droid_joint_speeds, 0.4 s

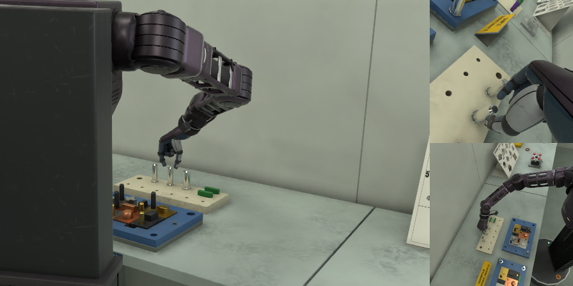R joints 68 26 -91 54 112 -44 -56, 589 -86 907, -1 0 -100, 39 92 0, 15, tips 13 20 105, 13 59 105, 6 36 62, -8 34 56, -18 32 50. Torso joints 779. Base. Camera -949 -392 1371, 96 11 -25, 13 -99 3

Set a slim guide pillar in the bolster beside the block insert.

[-0.08, -0.06, 0.07, -0.16, 0.03, -0.01, -0.15, 0.81, 0.000, 0.000, 0.000, 0.000, 0.000, 0.000, 0.000, 0.000, 0.000, 0.000, 0.000, 0.000, 0.000, 0.000, 0.000, 0.000, 0.000, 0.000, 0.000]
